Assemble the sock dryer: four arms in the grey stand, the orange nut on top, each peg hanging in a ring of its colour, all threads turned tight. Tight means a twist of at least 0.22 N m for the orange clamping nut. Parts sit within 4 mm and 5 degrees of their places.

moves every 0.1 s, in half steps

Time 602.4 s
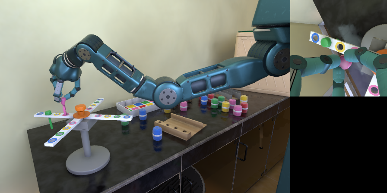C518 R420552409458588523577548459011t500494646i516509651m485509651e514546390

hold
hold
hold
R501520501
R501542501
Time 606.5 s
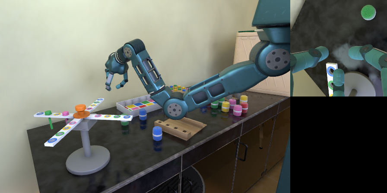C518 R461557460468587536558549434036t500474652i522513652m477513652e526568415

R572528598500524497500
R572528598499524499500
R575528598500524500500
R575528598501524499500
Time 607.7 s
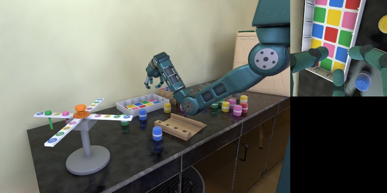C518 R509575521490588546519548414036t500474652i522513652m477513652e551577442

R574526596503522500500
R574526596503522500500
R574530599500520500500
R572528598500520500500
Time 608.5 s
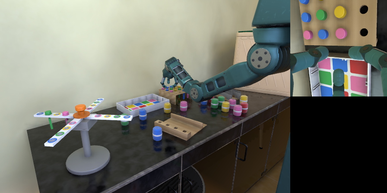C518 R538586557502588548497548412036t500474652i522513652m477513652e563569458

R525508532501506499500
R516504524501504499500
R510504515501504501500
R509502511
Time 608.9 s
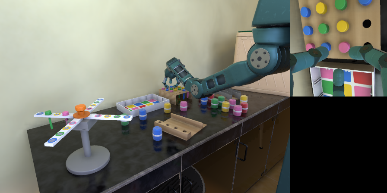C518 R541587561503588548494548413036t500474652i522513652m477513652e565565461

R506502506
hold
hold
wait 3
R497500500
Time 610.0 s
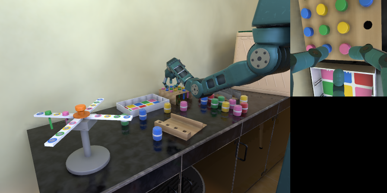C518 R541587562503587548494549413036t500474652i522513652m477513652e565565461

R505530527
R503538525499500499500
R500534517
R502530507
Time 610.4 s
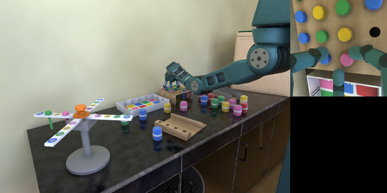C518 R542595567504588548494548412036t500474652i522513652m477513652e565562464

R500520503
R500512500
hold
hold
Rt500502500i498499500m501499500
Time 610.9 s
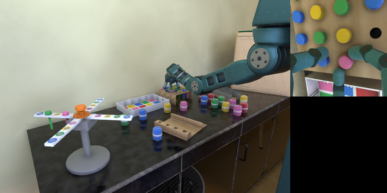C518 R542596567504588548494548413035t500474652i522513652m478513652e565562464

Rt500508500i494496500m506496500
Rt500511500i491495500m509495500
Rt500505500i496498500m504498500
Rt500502498i496498498m504498498
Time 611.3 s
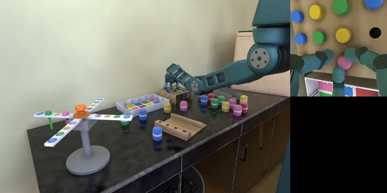C518 R542597567504588548494548413021t500483652i517510652m483510652e565562464

Rt500504497i491495495m509495495
Rt500509495i485491492m514492492
Ri486492492m514492492
hold
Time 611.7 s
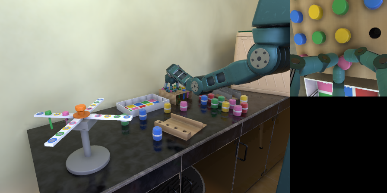C518 R542597567504588548494548413014t500491647i515509651m484509651e565562464

hold
hold
hold
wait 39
R500496500
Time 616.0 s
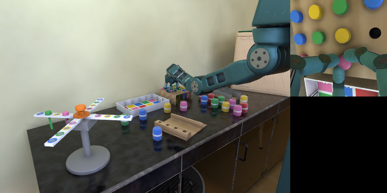C518 R542597567504588548494548413013t500492647i515509651m484509651e565562464

R500492500
R500490500
R500490500
R500490500
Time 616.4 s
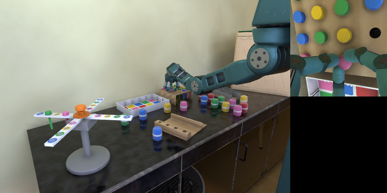C518 R542595567504588548494548413013t500492647i515509651m484509651e565562464

R500490500
R500490500
R500488500
R500476500
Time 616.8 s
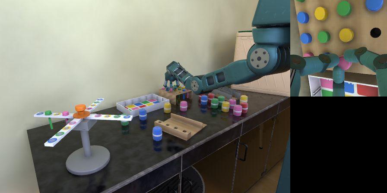C518 R542593567504588548494548412013t500492647i515509651m484509651e565561464

R500464500
R500452500
R500454500
R500470500
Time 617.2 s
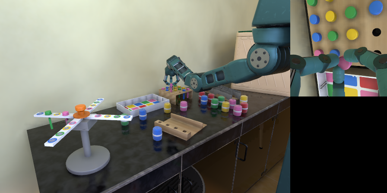C518 R542583567504588548494548413013t500492647i515509651m484509651e565559465

R500488500
hold
hold
hold
R500480500
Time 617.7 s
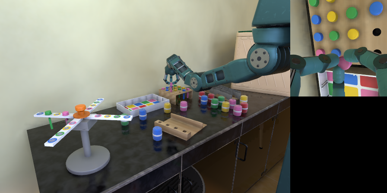C518 R542583567504588548494548413013t500492647i515509651m484509651e565558465

R497460497
R490444482
R478444462500496500500
R461450434500494500500
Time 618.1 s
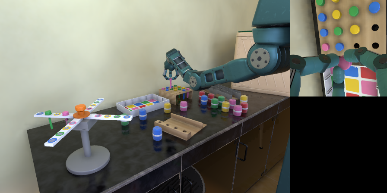C518 R540573563503588548495548413013t500492647i515509651m484509651e563557465

R447456408500492500500
R439466394500490500500
R437470389499490499500
R437474389499490499500
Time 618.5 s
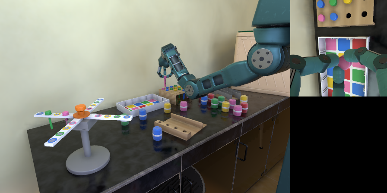C518 R528565543500587549501549413013t500492647i515509651m484509651e555565456

R437472389499490499500
R437472389497490500500
R436472388497490500500
R436474388500490500500
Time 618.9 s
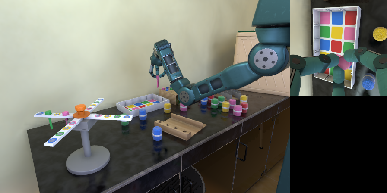C518 R514559520496587548507548413013t500492647i515509651m484509651e546568447

R436474391500490500500
R436472391499488499500
R436470391499488499500
R437472389497488500500
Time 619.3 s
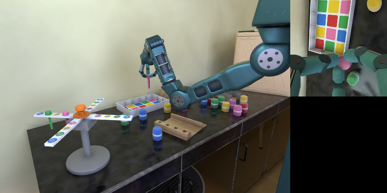C518 R500553497492587548515549414013t500492647i515509651m484509651e535567435

R439474391497486500500
R439472391500486500500
R437472392500486500500
R437472392500486500500
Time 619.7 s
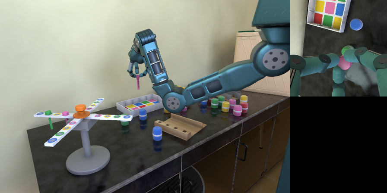C518 R486547474487587547523549416013t500492647i515509651m484509651e526564421

R437472392499486499500
R439472391499486499500
R439472391499486501500
R439472391499484501500
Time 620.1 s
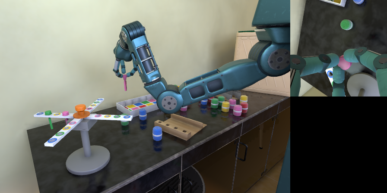C518 R472541452483588545532548418013t500492647i515509651m484509651e518557406

R439472391500484500500
R437472392500486500500
R437472392499486501500
R437472392499486501500
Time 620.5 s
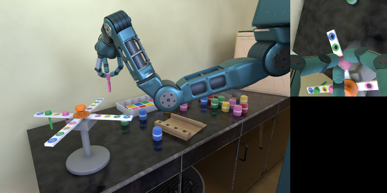C518 R458536429479588543540548422013t500492647i515509651m484509651e514549392

R437476389500486500500
R437484389500486500500
R439492391499484501500
R443510401499486501500
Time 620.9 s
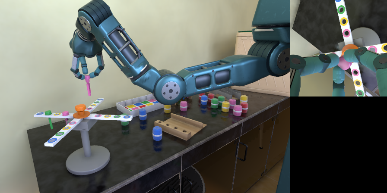C518 R444532406475588541548548426013t500492647i515509651m484509651e513537378

R450526413500488503500
R462534433500492503500
R474532452499494501500
R482524469499494501500
